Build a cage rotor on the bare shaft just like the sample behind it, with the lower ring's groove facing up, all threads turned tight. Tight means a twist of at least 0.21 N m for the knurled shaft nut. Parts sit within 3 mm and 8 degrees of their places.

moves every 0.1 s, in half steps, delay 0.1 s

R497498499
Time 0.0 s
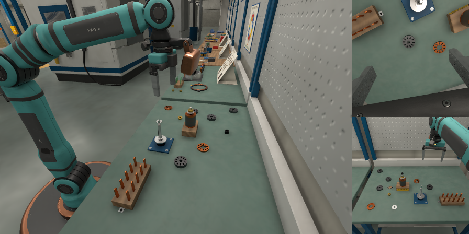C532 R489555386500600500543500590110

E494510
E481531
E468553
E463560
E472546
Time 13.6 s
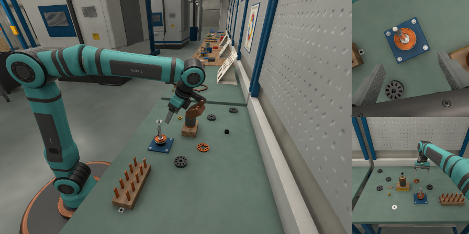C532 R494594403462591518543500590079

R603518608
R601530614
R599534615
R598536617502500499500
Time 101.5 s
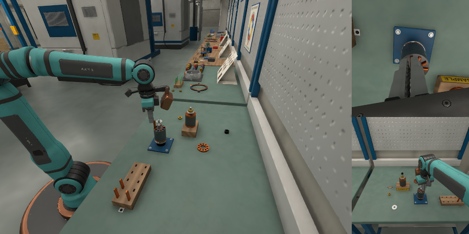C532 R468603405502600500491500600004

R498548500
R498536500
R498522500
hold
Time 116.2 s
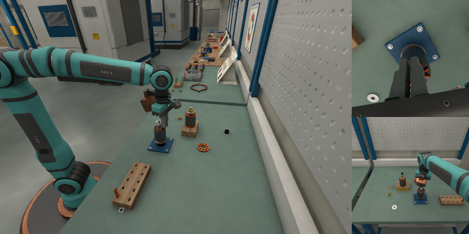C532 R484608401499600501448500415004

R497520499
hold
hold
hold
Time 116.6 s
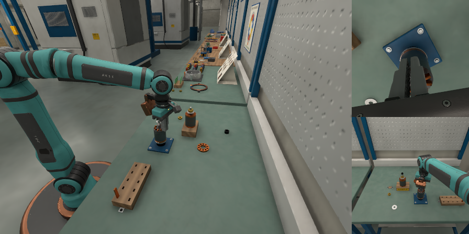C532 R484611401499600501448500415004

R498498501500500500510
R498498501500500500508
hold
R499498498
R498494497
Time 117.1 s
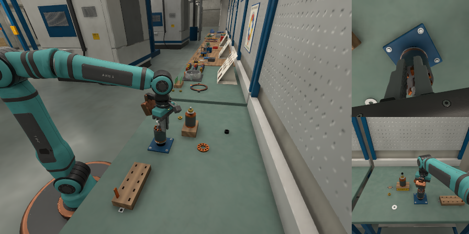C532 R484612401499600501448500415012

R493470488500506500500
R484444477500512500500
R465444447500530500500
R446462416499546498500
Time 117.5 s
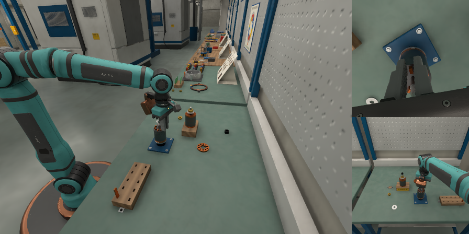C532 R483609400499600501446500416012

R434488390499560498500
R427506379499564498500
R426516377500566500500
R427522375500566500500
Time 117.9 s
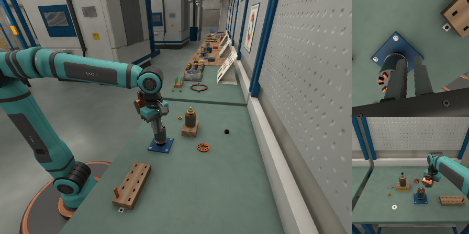C532 R475605385500600501426501433012

R427522375499568502500
R426524372497568501500
R428522372497568501500
R427524373497568501500
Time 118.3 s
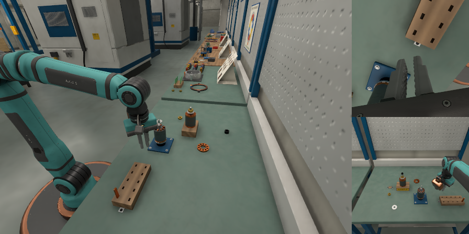C532 R464608366500600502407501464012

R427522371498568501500
R428524374498566502500
R435530383496560500500
R443538400496552500500
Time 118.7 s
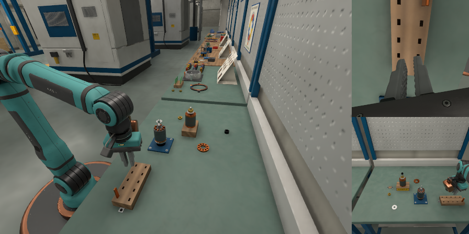C532 R453612346500600502400500499012

R461544431496536500500
R476546461
R491534486
hold
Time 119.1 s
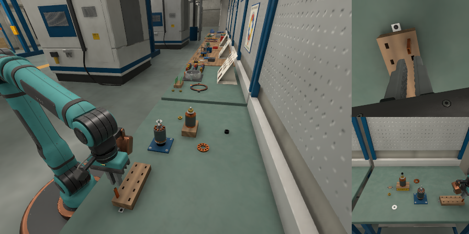C532 R446618333500600500403500522012

hold
R498500500500500500500
hold
hold
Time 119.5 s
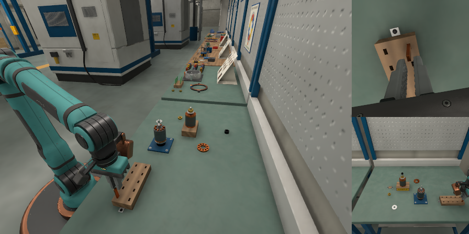C532 R445621333500600500403500523012

R500498500500500500488
hold
hold
hold
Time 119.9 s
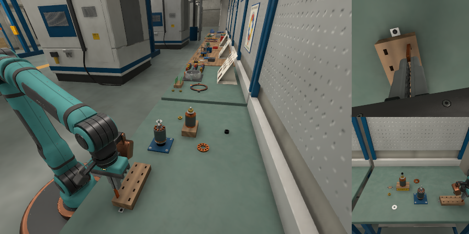C532 R446621333500600500403500523004

R498478500
R498444500
R505412511500502500500
R516392533500508500500
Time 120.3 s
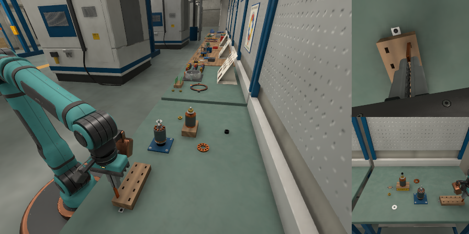C532 R446617333500600500403500523004

R536402563500514500500
R556424593500520500500
R571448617500524500500
R579460631502528499500
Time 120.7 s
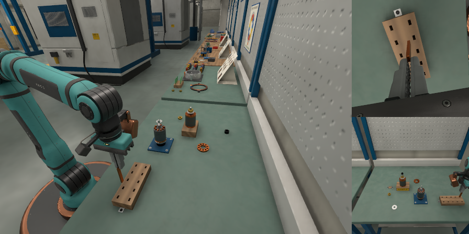C532 R451603342500600499405500530004

R581466635502528499500
R582468636502530499500
R582468637502530499500
R583468638502530499500
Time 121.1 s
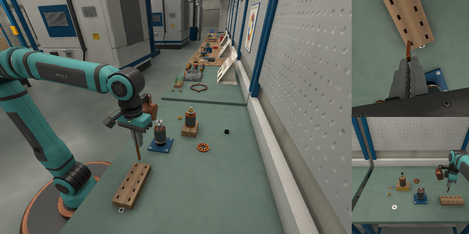C532 R464597362499600499411500545004

R581468638502530499500
R582468638502528499500
R581470636502530499500
R580468637502530499500
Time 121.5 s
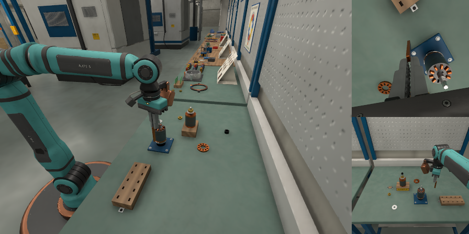C532 R477592383499600499419500558004

R561472632502530499500
R530474625502530499500
R498488603501528499500
R474508572501522499500
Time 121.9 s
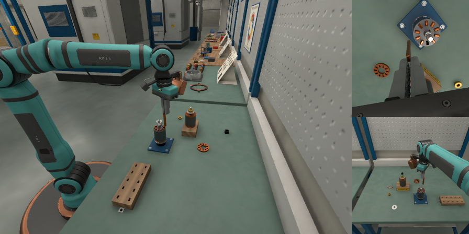C532 R486588403500600499429500571004

R471520539
hold
hold
hold
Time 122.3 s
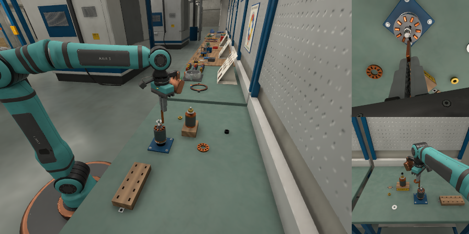C532 R483591410500600500435500576004

hold
R497498500
R497500500
R497510500
R497522500
R498526499
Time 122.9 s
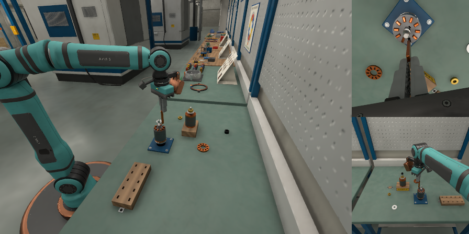C532 R483592411500600500435500576004

R498528499
R498530499
R497538500
R497550500
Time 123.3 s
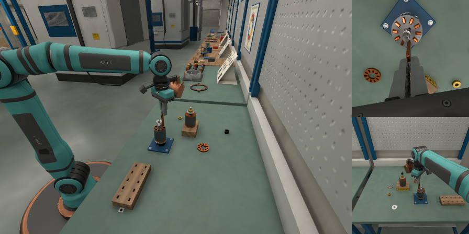C532 R483597411500600500435500576004

R497556500
R498558499
R498556499
R498546499
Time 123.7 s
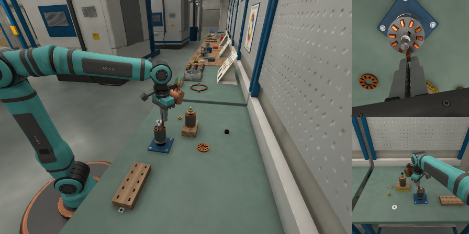C532 R483605411500600500435500576004

R497536500
hold
hold
hold
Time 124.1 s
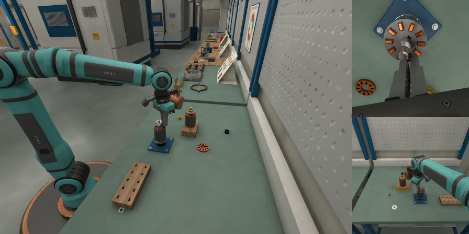C532 R483611411500600500435500576004

R498498499
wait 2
R498498499500500500510
R497498500500500500508
hold
R497498500
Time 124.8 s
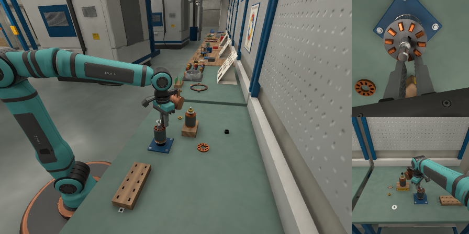C532 R483611410500600500435500576011

R512488505
R535468514
R569466515
R601484503500498500500
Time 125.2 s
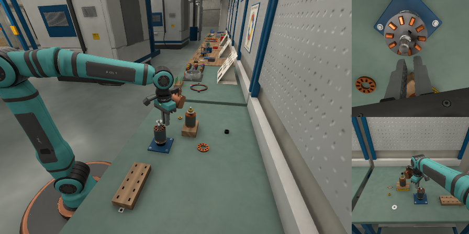C532 R485609412500600500435500576012

R621516483
R626546464
R624566452501498498500
R620574445
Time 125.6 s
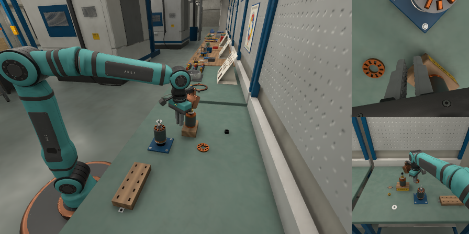C532 R504612409499600500434499575012

R617578443500496497500
R614578443
R598574450
R570570464
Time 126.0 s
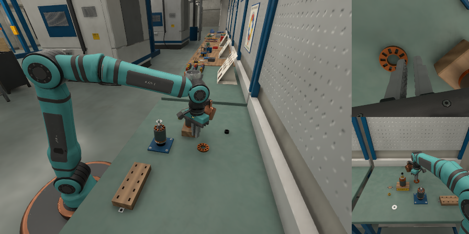C532 R522624401500600500433499574012

R541554478
R518532489
hold
hold
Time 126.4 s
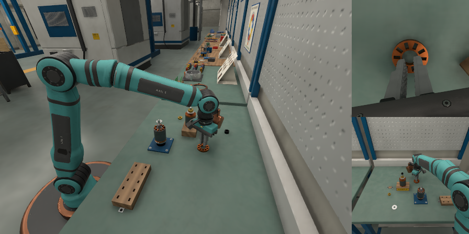C532 R530633397500600500433500574012

hold
hold
R499498499500498500540
R499498499500498500540
R499498499500500500540
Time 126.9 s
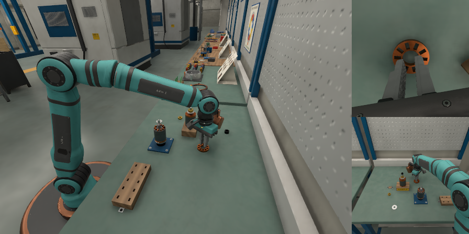C532 R530633397500600500432500574026

R497496500500500500540
R497496500500500500525
hold
R497504500
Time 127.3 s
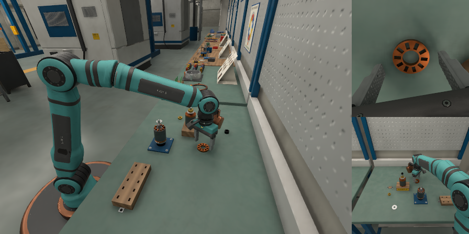C532 R530633397500600500432500574080

R496516499500502500500
R496526499
R496530499
R497524500
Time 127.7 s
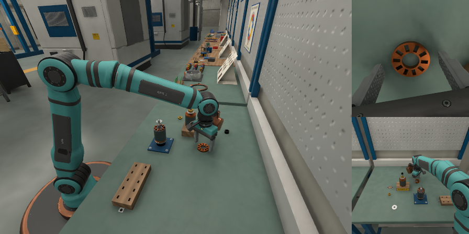C532 R530636397500600500433500574080

hold
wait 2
R499498499
hold
R499498499501500499470
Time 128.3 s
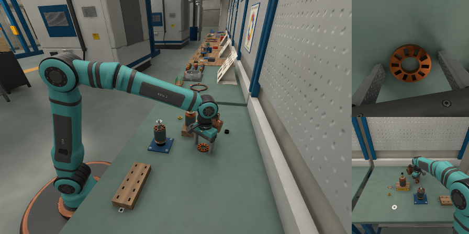C532 R529638397500600500433500574080

hold
hold
hold
R496490499
R486466501
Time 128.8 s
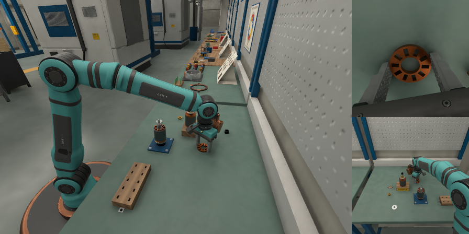C532 R530639397500600500433500574058

R470436503
R441412509500502500500
R413400513
R393398514499504501500
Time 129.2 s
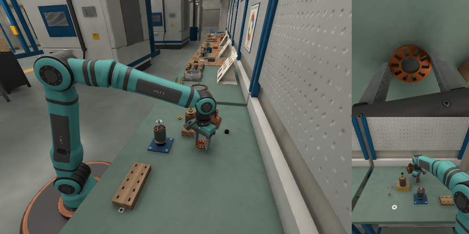C532 R526632398500600500433500574058

R385398515
R382400515500504500500
R382400516500504500500
R382398516
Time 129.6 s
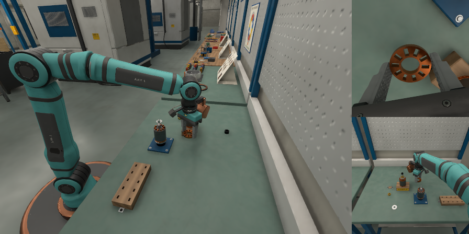C532 R510617400500600500434500575058

R382398517502504501500
R382400518502504501500
R384408516
R396446515
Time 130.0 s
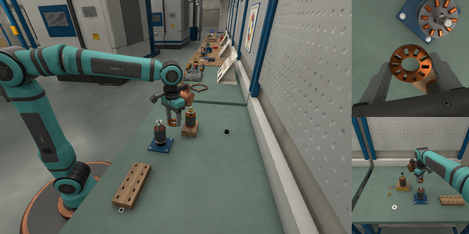C532 R492601403501600500436500577058

R413494511499502502500
R444538508
R469560503
R489566501
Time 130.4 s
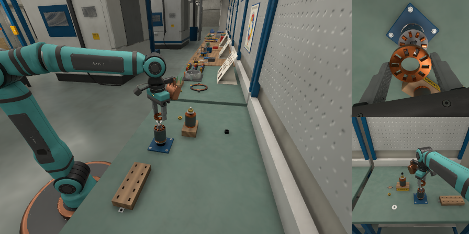C532 R477597405500600500437500577058

R496564499
R497544500
R497524500
hold
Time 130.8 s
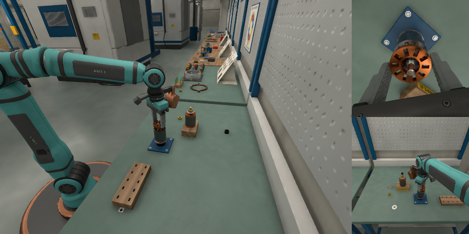C532 R476607405500600500437500578058

hold
hold
R498504499
R498512499
R497516500500502500500
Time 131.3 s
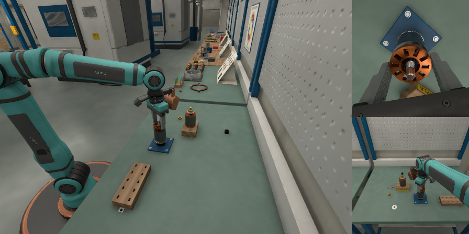C532 R476608405500600500437500578058

R497518500
hold
hold
hold
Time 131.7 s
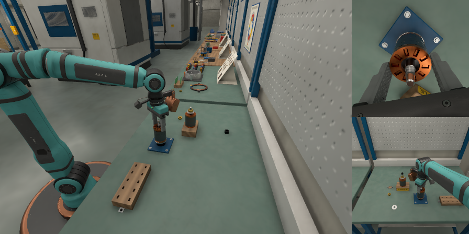C532 R476611405500600500438500578058

hold
R498498499500500500516
hold
hold
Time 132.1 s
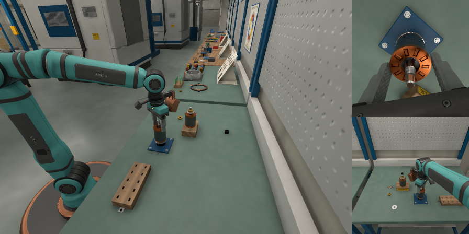C532 R476612405500600500438500578070

hold
R500492500
R514468498
R535444498
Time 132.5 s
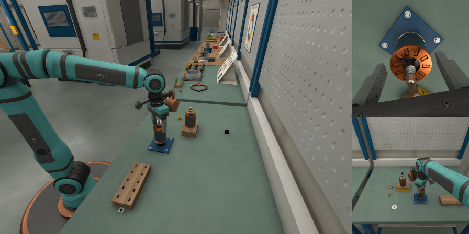C532 R476611405500600500438500578074

R576450494
R614478492
R646512494
R658530498
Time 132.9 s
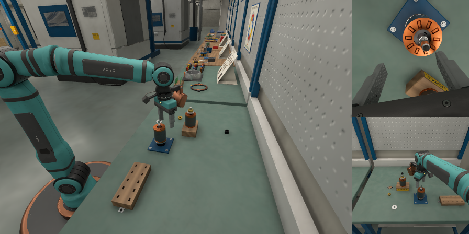C532 R488605404500600500438500578074

R660536508
R658536514
R658538524
R657540531
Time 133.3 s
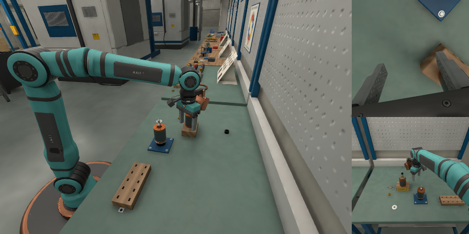C532 R513611405499600500438500578074

R654540541
R652540550
R647538559
R644538566
